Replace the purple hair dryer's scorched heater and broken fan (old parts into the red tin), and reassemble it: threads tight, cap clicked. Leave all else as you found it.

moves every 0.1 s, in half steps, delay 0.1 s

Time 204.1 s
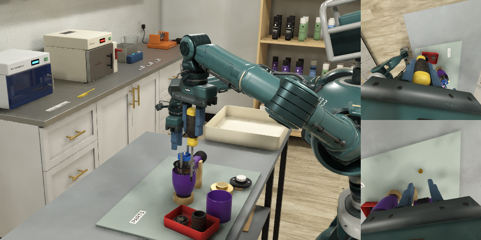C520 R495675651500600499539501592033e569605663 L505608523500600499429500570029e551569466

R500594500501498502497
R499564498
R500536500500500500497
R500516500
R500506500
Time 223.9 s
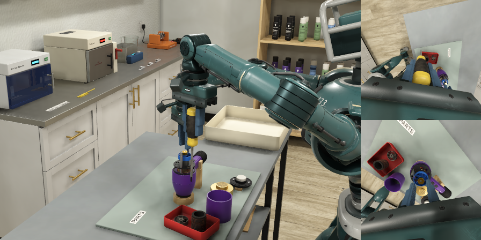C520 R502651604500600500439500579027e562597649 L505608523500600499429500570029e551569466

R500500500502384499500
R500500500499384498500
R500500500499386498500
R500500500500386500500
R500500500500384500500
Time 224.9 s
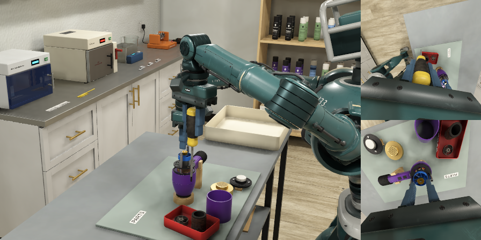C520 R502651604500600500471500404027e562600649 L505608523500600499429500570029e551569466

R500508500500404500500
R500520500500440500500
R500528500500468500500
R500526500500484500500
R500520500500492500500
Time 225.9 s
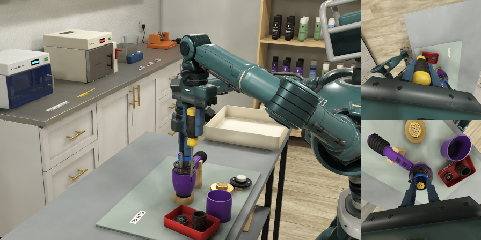C520 R502657604500600500545500411027e562604649 L505608523500600499429500570029e551569466

R500500500500500500500
hold
R500500500500524500500
R500500500500568500500
R500500500500598500500e499492498
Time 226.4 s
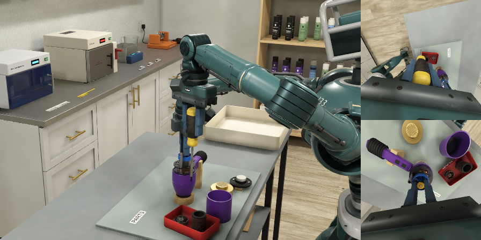C520 R502657604500600500531500405018e562604649 L505608523500600499429500570029e551569466

R500500500500608500500
R500500500500610500500
R500500500500610500500
R500500500500610500500
R500500500501610502500
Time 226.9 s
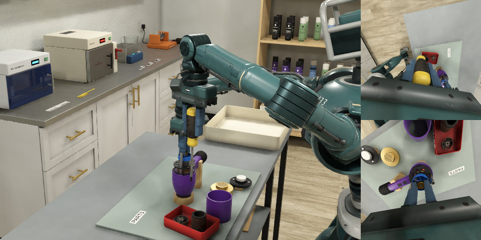C520 R502657604501600500435500424018e562602649 L505608523500600499429500570029e551569466

R500500500501608502500
R500500500498608501500
R500500500498610501500
R500500500500610500500
R500500500500610500500
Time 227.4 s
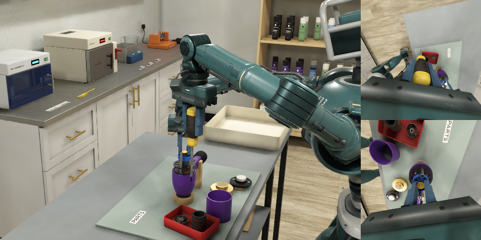C520 R502657604500600500401500517018e562602649 L505608523500600499429500570029e551569466

R500500500501610502500
R500500500501608502500e503486501
R500500500500608500500
R500500500500610500500
R500500500500610500500
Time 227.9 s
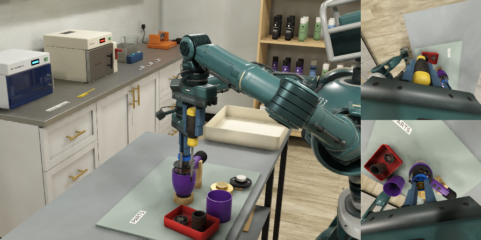C520 R502657604500600500464500593018e562600649 L505608523500600499429500570029e551569466

R500500500501610502500
R500500500501610502500
R500500500500610500500
R500500500498610501500
R500500500500608500500
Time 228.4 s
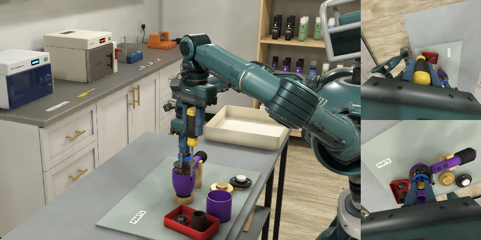C520 R502658604500600500562500579018e562599648 L505608523500600499429500570029e551569466

R500500500500608500500
R500500500500610500500
R500500500500610500500
R500500500500610500500
R500500500500610500500
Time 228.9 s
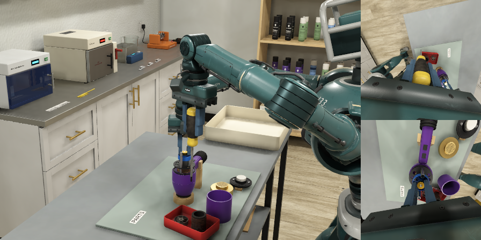C520 R502658604500600500599500487018e562598648 L505608523500600499429500570029e551569466

R501500502501584502510
R501500502501540502509
R500500500500510500500
hold
R500492500500494500500
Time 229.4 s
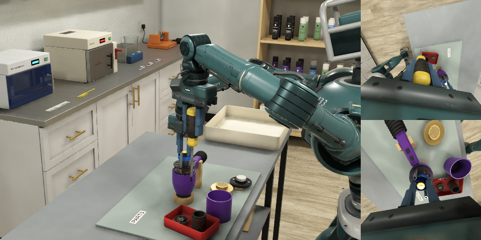C520 R502658604500600500581500442027e562597648 L505608523500600499429500570029e551569466

R500476500500482500500
R500468500500462500500
R500474500500438500500
R500484500500418500500
R500494500500404500500
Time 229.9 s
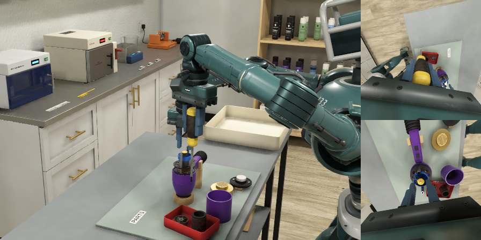C520 R502652604500600500597500475027e563595648 L505608523500600499429500570029e551569466

R502500499500396500500
R500500500502394499500
R500500500502394499500
R500500500500394500500
R500500500500396500500
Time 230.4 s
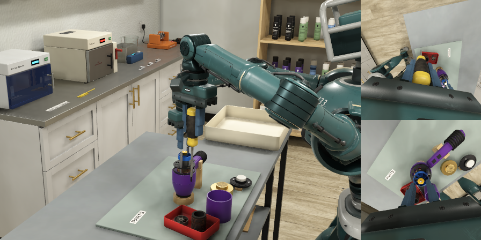C520 R502651604500600500575500566027e562596648 L505608523500600499429500570029e551569466

R500500500500396500500
R500500500502394499500
R500500500502394499500
R500500500500394500500
R500500500499394498500
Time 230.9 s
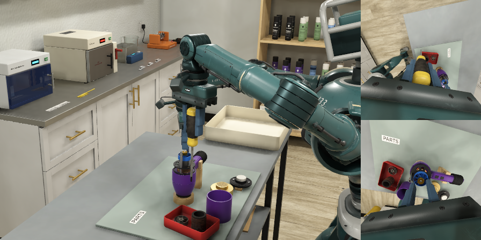C520 R502651604500600500485500599027e562598648 L505608523500600499429500570029e551569466

R500500500500396500500
R500500500500396500500
R500508500500398500500
R500520500500404500500
R500528500500422500500
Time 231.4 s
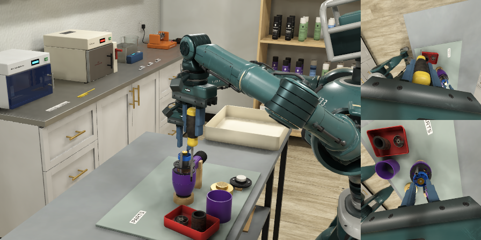C520 R502653604500600500410500543027e562599649 L505608523500600499429500570029e551569466

R500528500502448499500
R500520500500472500500
R500508500500488500500
hold
R500500500
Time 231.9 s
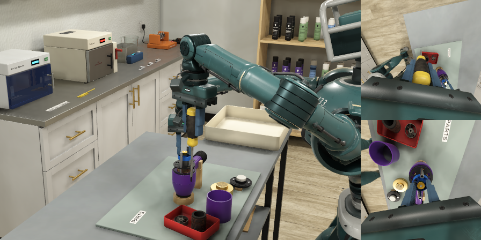C520 R502658604500600500400500509027e562603649 L505608523500600499429500570029e551569466

hold
R500500500500502500473
hold
hold
hold
R500500500500524500500
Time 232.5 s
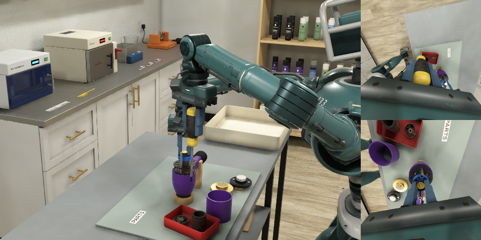C520 R502658604500600500400500510019e562602649 L505608523500600499429500570029e551569466

R500500500500566500500
R500500500498594501500
R500500500498604501500
R500500500500606500500
R500500500500606500500
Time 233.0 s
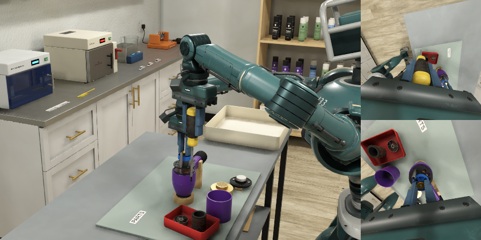C520 R502658604500600500432500573019e562602649 L505608523500600499429500570029e551569466

R500500500501600502500e499490498
R500500500501590502500
R500500500500576500500
R500500500500560500500
R500500500500552500500
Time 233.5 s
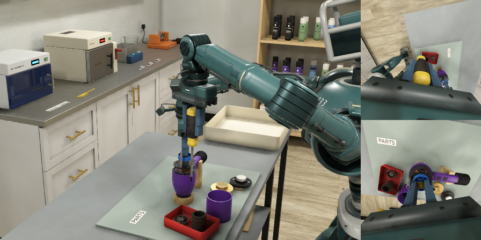C520 R502658604500600500508500600019e562601649 L505608523500600499429500570029e551569466

R500500500500550500500
R498500501500550500500
R500500500501550502500
R500500500501552502500
R500500500500552500500
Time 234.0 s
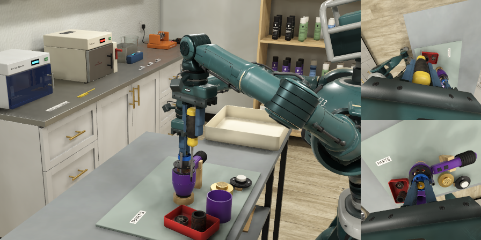C520 R502658604500600500553500585019e562600649 L505608523500600499429500570029e551569466

R500500500500544500500
R500500500500530500500
R501500502500520500500
R500500500500516500500
R500500500500516500500
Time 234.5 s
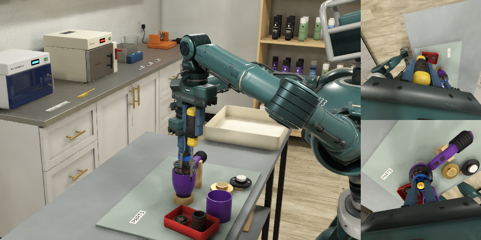C520 R502658604500600500577500564018e562600649 L505608523500600499429500570029e551569466

R500500500500516500500
R500500500500524500500
R500500500500538500500
R500500500500542500500
R500500500500484500500
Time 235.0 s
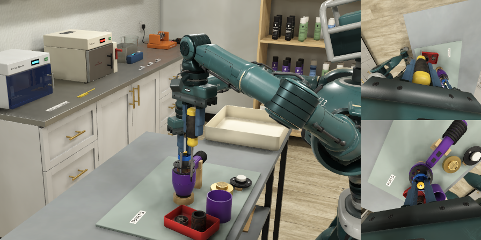C520 R502658604500600500590500543017e562600649 L505608523500600499429500570029e551569466

hold
hold
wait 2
R500500500500498500510
R500500500500498500506
hold
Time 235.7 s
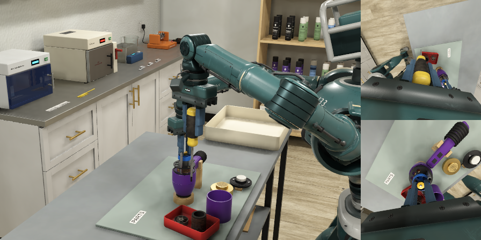C520 R502658604500600500585500552021e562600649 L505608523500600499429500570029e551569466

R500500500500500500500
R500488500
R500464500
R504450495500490500506
R514456488500472500500
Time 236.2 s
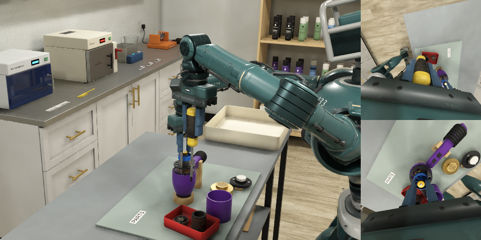C520 R502654604500600500585500553023e562598648 L505608523500600499429500570029e551569466

R522474479500452500511
R530492472500432500500
R536504466500420500513
R538508465500414500500
R538508465500412500514
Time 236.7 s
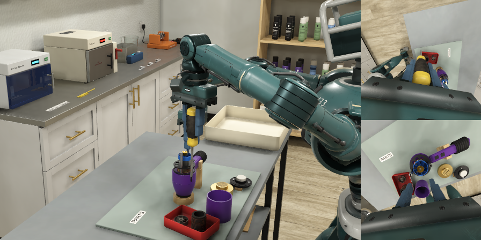C520 R508648597500600500549500587048e563596649 L505608523500600499429500570029e551569466

R540508464502412499500
R539508463502412499513
R539510463499412498500
R540514464499412498513
R540522464500412500500
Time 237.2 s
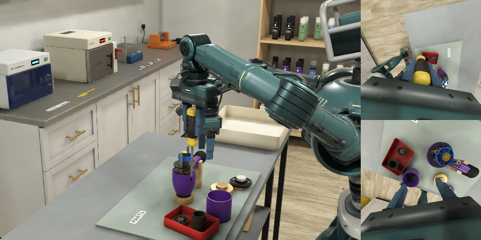C520 R519651587500600500467500595073e562597649 L505608523500600499429500570029e551569466

R539536463500414500513
R537558464501416497500
R530576472501432497504
R518588483500460500500
R508582493498482501500
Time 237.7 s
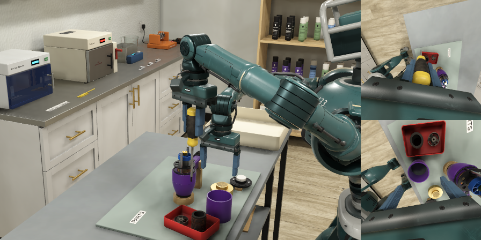C520 R529663578501600500411500545096e561605646 L505608523500600499429500570029e551569466

R502556499
R498528501
R500514500
R500506500
R500502500
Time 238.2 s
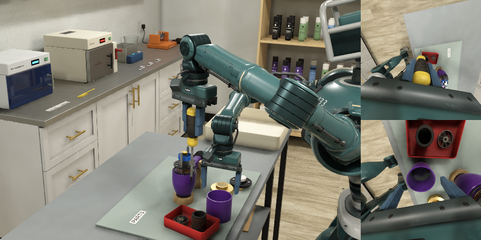C520 R530677577500600500407500537096e561612645 L505608523500600499429500570029e551569466

hold
hold
R500520500
R499540498
R497546499
R497540499
